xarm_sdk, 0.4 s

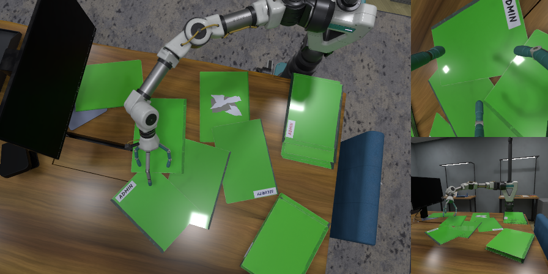R 780 -584 139, 56 12 -82, -80 -18 -57, 125, tips 0 -69 200, 60 34 200, -60 34 200. Base. Camera 901 -332 1418, -24 -5 -97, -25 97 1
arm.set_servo_cartesian([780.0, -583.6, 138.9, -145.0, -0.2, -77.2])
arm.set_gripper_position(607)
arm.move_thumb(0.0, -68.8, 199.7)
arm.move_index(59.8, 34.3, 199.9)
arm.move_middle(-59.7, 34.1, 199.9)
base.move(0.0, 0.0, 0.0)

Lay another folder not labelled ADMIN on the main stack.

arm.set_servo_cartesian([780.0, -587.0, 136.1, -145.0, -0.1, -77.1])
arm.set_gripper_position(610)
arm.move_thumb(0.0, -69.1, 199.6)
arm.move_index(60.2, 34.4, 199.8)
arm.move_middle(-60.0, 34.3, 199.8)
base.move(-0.8, -0.8, 0.0)
